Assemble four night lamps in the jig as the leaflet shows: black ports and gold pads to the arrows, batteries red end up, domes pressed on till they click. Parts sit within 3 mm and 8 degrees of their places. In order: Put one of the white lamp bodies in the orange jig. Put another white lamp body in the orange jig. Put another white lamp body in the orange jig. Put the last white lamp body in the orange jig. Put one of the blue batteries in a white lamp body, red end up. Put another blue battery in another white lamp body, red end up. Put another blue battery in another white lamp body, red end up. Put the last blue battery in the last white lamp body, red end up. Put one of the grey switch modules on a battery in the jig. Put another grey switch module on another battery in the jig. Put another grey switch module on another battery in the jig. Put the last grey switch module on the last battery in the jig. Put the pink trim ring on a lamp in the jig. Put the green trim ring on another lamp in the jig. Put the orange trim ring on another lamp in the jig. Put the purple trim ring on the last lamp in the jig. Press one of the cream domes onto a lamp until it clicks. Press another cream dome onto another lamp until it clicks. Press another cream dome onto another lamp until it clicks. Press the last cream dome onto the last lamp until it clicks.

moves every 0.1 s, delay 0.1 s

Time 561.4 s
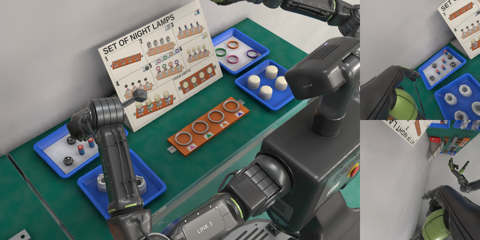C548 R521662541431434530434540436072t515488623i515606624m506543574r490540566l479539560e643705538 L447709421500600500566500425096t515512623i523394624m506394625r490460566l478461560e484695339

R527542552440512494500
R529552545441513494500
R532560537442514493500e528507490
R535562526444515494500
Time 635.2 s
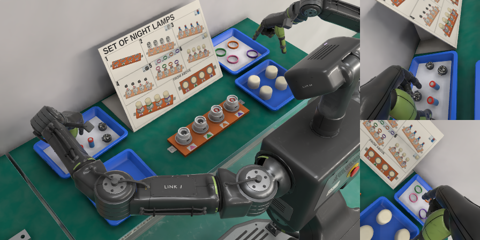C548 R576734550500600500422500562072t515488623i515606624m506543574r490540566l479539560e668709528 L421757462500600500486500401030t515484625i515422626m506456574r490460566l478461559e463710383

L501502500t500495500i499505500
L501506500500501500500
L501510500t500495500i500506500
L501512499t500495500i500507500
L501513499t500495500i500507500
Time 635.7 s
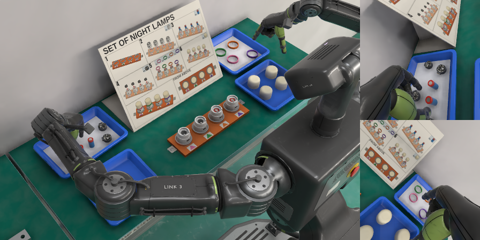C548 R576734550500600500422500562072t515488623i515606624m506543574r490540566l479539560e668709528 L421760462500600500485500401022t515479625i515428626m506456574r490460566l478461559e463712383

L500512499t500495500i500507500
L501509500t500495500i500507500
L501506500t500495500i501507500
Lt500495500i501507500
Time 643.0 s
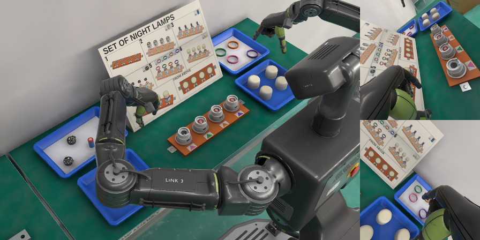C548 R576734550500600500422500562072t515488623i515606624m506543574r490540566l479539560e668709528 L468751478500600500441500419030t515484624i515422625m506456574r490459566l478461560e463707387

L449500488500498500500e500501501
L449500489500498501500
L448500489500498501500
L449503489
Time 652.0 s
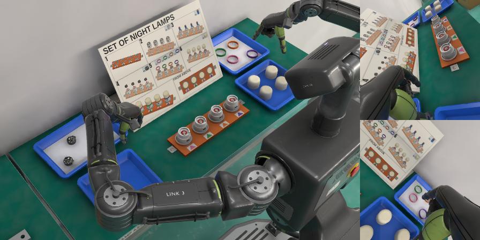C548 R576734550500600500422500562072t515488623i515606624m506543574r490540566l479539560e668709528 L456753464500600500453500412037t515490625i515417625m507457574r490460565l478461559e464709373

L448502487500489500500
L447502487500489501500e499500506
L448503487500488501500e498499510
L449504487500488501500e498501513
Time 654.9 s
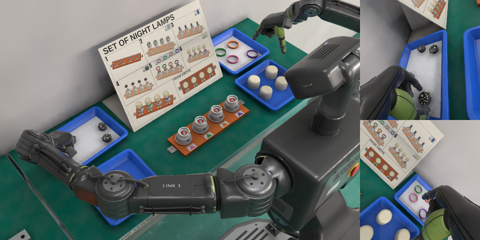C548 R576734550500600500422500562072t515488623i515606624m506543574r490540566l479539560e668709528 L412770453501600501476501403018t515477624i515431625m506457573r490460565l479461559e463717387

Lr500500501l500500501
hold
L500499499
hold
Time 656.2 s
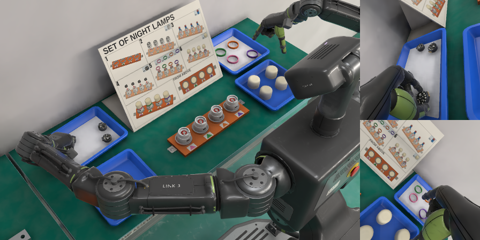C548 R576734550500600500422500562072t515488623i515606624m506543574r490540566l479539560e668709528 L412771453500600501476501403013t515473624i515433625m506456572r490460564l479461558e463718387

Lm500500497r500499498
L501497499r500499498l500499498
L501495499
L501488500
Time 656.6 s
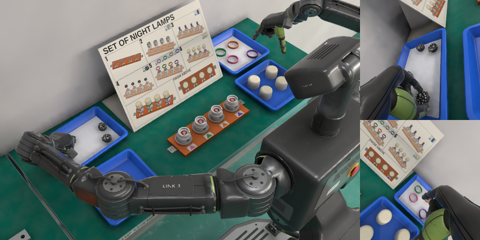C548 R576734550500600500422500562072t515488623i515606624m506543574r490540566l479539560e668709528 L412771453500600501476501403013t515473624i515433625m506456569r490459561l479460555e463717387

L502481501
L509472504500502500500t500495499m500500499r499499499l500500499
L519466508500504500500e502484490
L533470514500505500500i500505499m500500498r500499499e502484485
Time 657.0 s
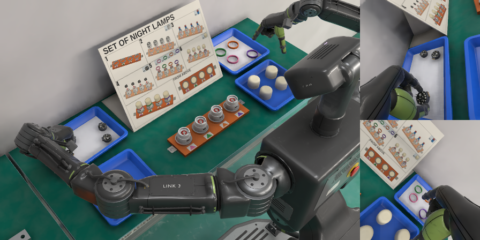C548 R576734550500600500422500562072t515488623i515606624m506543574r490540566l479539560e668709528 L415760455500600501473501404013t515473624i515433625m506456568r490459560l479460555e463713385

L543479518500506500500r500500499e503489483
L548488521500506500500e501494489
L549493522500506500500t500493499i501506499m500500499r500500499l500499499e501496493
L549496521500507499500r500499499e501496497
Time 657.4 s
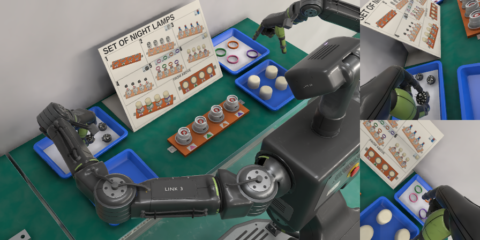C548 R576734550500600500422500562072t515488623i515606624m506543574r490540566l479539560e668709528 L435754464500600501465500406013t515473624i515433625m506456567r490459560l478460554e463709379

L550496521500507499500i501507498m500500498r500499498l500499499
L550496522500506500500t501492498i501508498l500500499
L550496522501506500500m500499498r500499498l500500498
L550496522501507499500
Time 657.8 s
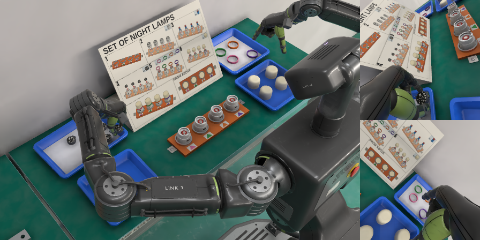C548 R576734550500600500422500562072t515488623i515606624m506543574r490540566l479539560e668709528 L456753473500600501456500410013t515472625i515433625m506456565r490458558l478459552e463708381

L550497521500507499500i501508498m500499499r500499498e499495516
L550497521500506500500e500490518
L550497521500506500500
L550497521500507500500
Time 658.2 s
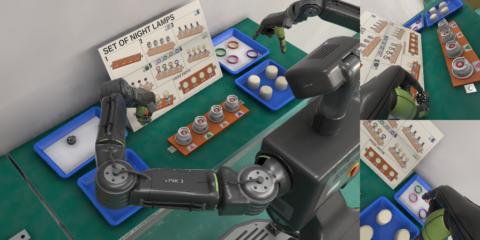C548 R576734550500600500422500562072t515488623i515606624m506543574r490540566l479539560e668709528 L478752483500600500448500415013t515472624i515433625m506455564r490457556l478459551e463705389

L549496521500507500500
L549496521500506499500e503493529
L549496521501506499500e505491531
L549497521501507500500e507492533
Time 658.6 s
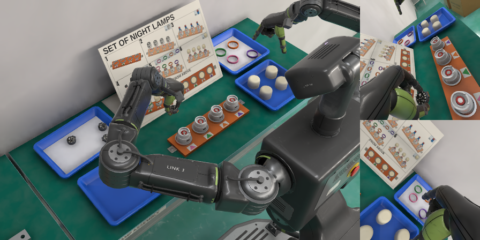C548 R576734550500600500422500562072t515488623i515606624m506543574r490540566l479539560e668709528 L499751492500600500439500420013t515472624i515433625m506455564r490457556l478459551e465702402

L549497521500507500500e510492537
L548496521500506500500e512492537
L549496521500506500500e515492539
L549498521501506500500e517494538
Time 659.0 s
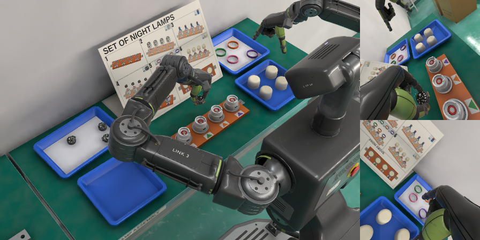C548 R576734550500600500422500562072t515488623i515606624m506543574r490540566l479539560e668709528 L521750502500600499432499427013t515472624i515433625m506455564r490457556l478459551e470698419

L548499520501506500500e520496539
L544502518500505500500e521497536
L539506516500504499500e520501532
L526509511501503499500
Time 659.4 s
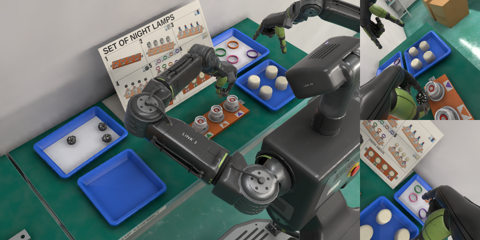C548 R576734550500600500422500562072t515488623i515606624m506543574r490540566l479539560e668709528 L540752510500600499426499432013t515472624i515433625m506455564r490457556l478459551e479697434

L514510505
L505506501
hold
hold
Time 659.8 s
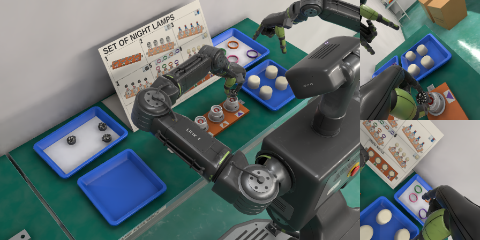C548 R576734550500600500422500562072t515488623i515606624m506543574r490540566l479539560e668709528 L544755512500600500426500433013t515472624i515433625m506455564r490457556l478459551e481698437

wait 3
L499499498
hold
L499499498
hold
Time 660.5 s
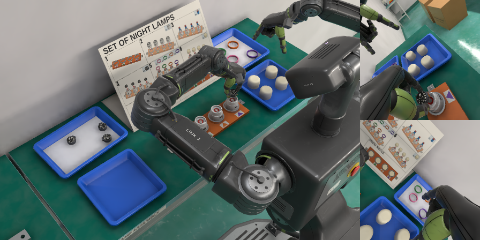C548 R576734550500600500422500562072t515488623i515606624m506543574r490540566l479539560e668709528 L544755512500600500426500433013t515472624i515433625m506455564r490457556l478459551e481698437

hold
L501501498
L501503497500501500500
L501505497
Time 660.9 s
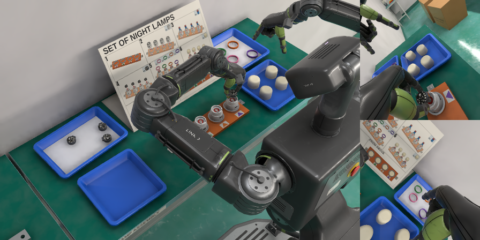C548 R576734550500600500422500562072t515488623i515606624m506543574r490540566l479539560e668709528 L544755512500600500425500434013t515472624i515433625m506455564r490457556l478459551e480699437

L500505498
L500505499
L500505499
L500504498
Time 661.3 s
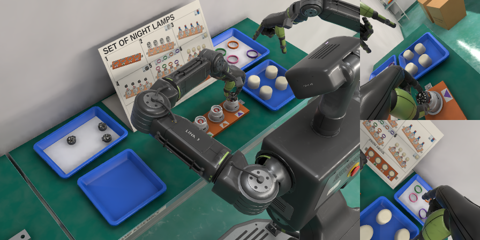C548 R576734550500600500422500562072t515488623i515606624m506543574r490540566l479539560e668709528 L544758512500600500425500434013t515472624i515433625m506455564r490457556l478459551e480700437

L500502498
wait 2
L500499499
hold
Lt500494499i501506499m500500499
L500500499t500498500i500502500
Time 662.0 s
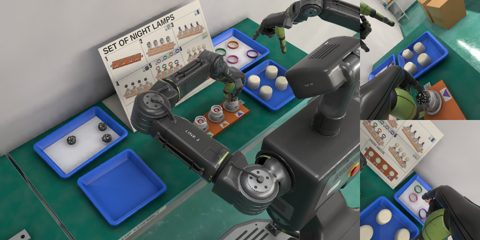C548 R576734550500600500422500562072t515488623i515606624m506543574r490540566l479539560e668709528 L544759512500600500425500434013t515472624i515433625m506455564r490457556l478459551e480701437

Lt500501500i500499500m500500501
Lt500503500i500497500m500500501
L500497499t500505500i500495500
L500490498t500516500i500484500m500501504r500502503l500500502
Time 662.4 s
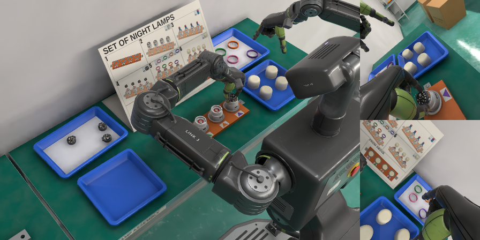C548 R576734550500600500422500562072t515488623i515606624m506543574r490540566l479539560e668709528 L544759512500600500425500434017t515475625i515431625m506455564r490457556l478459551e480701437

L499482497t500514500i500488500m500500506r500501503l501502505
L490477492500496500500m500500506r500502507l500501504e496482488
L480476485500490500500m500500505r500500504e491478478
L470483478500483500500m500501504r500500504l500500502e486478466
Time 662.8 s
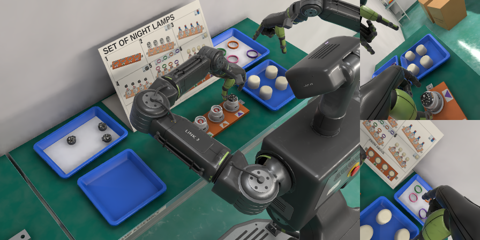C548 R576734550500600500422500562072t515488623i515606624m506543574r490540566l479539560e668709528 L541752510500600500428500431037t515489625i515418626m506455570r490459561l478460556e478694432

L463492473500477500500m500501503r500500502
L461497471500474500500r500500502
L461500471500474501500m500500501l501500502
L461502471499474501500t500499500r500501501
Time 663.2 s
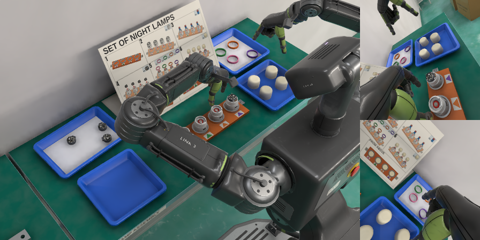C548 R576734550500600500422500562072t515488623i515606624m506543574r490540566l479539560e668709528 L525749499500600500456501410037t515490625i515418626m506456574r490459564l478460557e472686413

L461502472499474500500r500501501e494490461
L460501473500473500500r500501501l500500501e496493463
L459501475500474500500e496498465
L457502477499474500500e497502469
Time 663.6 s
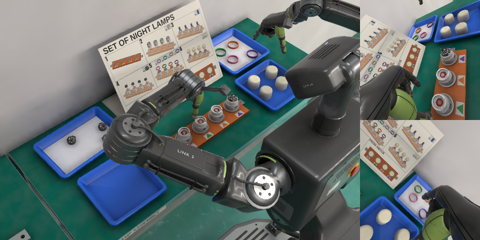C548 R576734550500600500422500562072t515488623i515606624m506543574r490540566l479539560e668709528 L508750487500600501494501400037t515489625i515418626m506456574r490460566l479460559e469684396

L457503480499474501500e498503475
L456503483499474501500e498504479
L454502487500474501500e498505483
L452503491500473501500e499504491
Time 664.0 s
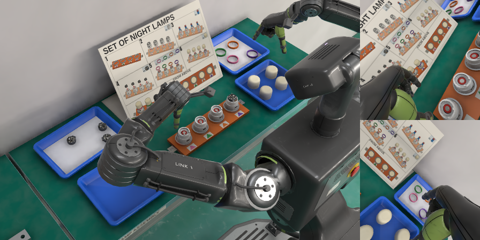C548 R576734550500600500422500562072t515488623i515606624m506543574r490540566l479539560e668709528 L489751479500600500532500405037t515489625i515418626m506456574r490460566l479460559e468686386

L452503496499473501500e499502499
L453502501499474500500e500499508
L453503505500474500500
L454503509500474501500
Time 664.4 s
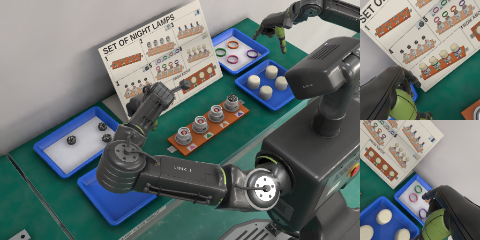C548 R576734550500600500422500562072t515488623i515606624m506543574r490540566l479539560e668709528 L468753479501600500567499425037t515489625i515418626m506456574r490460566l479460559e468687388

L455503512500474501500
L455503514500474501500
L455505514500475501500
L459508513500478501500
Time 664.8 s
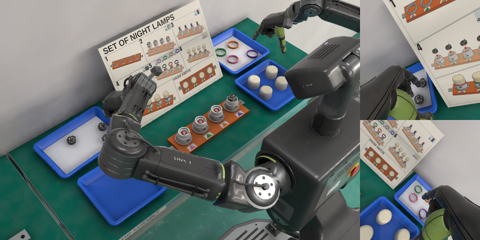C548 R576734550500600500422500562072t515488623i515606624m506543574r490540566l479539560e668709528 L448754484501600500590500457037t515489625i515418626m506456574r490460566l479460559e468688400

L465510511500482501500e500515528
L476512507500490501500
L487512503500496501500
L495507501
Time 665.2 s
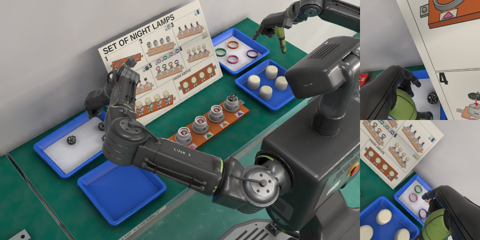C548 R576734550500600500422500562072t515488623i515606624m506543574r490540566l479539560e668709528 L435760488500600500597500477037t515489625i515418626m506456574r490460566l479460559e468694408

hold
hold
hold
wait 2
L501499500
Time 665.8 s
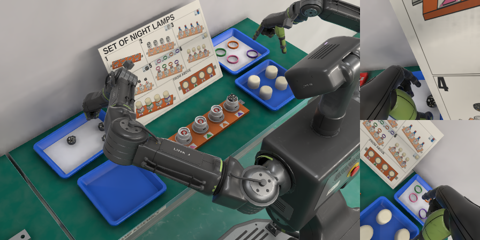C548 R576734550500600500422500562072t515488623i515606624m506543574r490540566l479539560e668709528 L434761489500600500597500478037t515489625i515418626m506456574r490460566l479460559e468694409

hold
L501499499
hold
hold
L500502499t500495500i500506500
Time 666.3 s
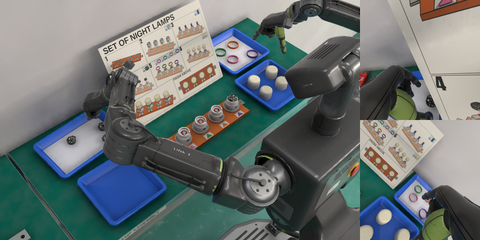C548 R576734550500600500422500562072t515488623i515606624m506543574r490540566l479539560e668709528 L434761489500600500597500478037t515489625i515418626m506456574r490460566l479460559e468694409

L500505498501501501500t500499500i500502500
L500509498t500494499i500506499m500500499r500500499l500500499
L500511498500500500500t500496500i500505500m500500501r500500501l500501500
L500512499t500496500
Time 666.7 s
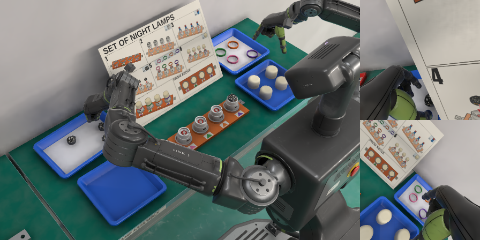C548 R576734550500600500422500562072t515488623i515606624m506543574r490540566l479539560e668709528 L434765489499600500597501477028t515484624i515424625m506456574r490460565l478461559e467696409

L500511500t500496500i500504500m500500501r500500501
L500511499t500496500i500503500
L500510499t500499500
L500507499t500495499i500506499m500500498r500500498l501499499
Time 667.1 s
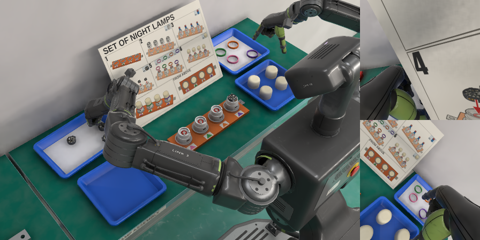C548 R576734550500600500422500562072t515488623i515606624m506543574r490540566l479539560e668709528 L434770489499600500597501477023t515480624i515428625m506456575r490460566l478461559e467699409

L501504499t500498500i500502500m500500499r500500499l501500500
Lt500494499i500505499m500500498r500500498l500500499
L500500499t500501500i500498500m500500501r500500501l500500501
Lt500501500
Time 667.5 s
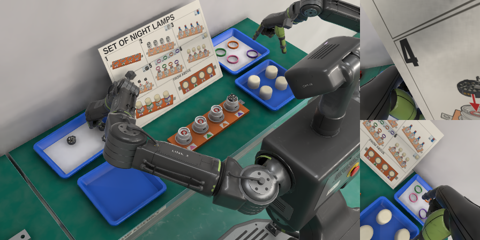C548 R576734550500600500422500562072t515488623i515606624m506543574r490540566l479539560e668709528 L434771489499600500597501477017t515476624i515431625m506456573r490460565l479461559e467699410

hold
Lt500497501i500503501
Lt500496500i500503500
Lt500495500i500504500
Lt500498500
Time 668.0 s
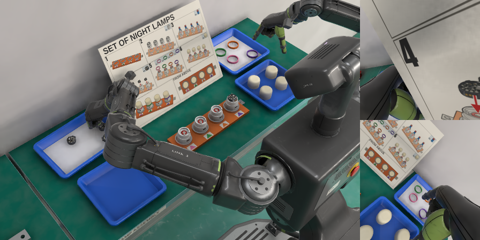C548 R576734550500600500422500562072t515488623i515606624m506543574r490540566l479539560e668709528 L434771489499600500597501477016t515475624i516431625m506456574r490460566l479461560e467699410

Lt500495499i500506499m500500499r500500498l500500499
Lt501492498i501509498m500500497r500500497l501500497
Li501508498
Lt501492498i501508498m500500497r500500497l501500497
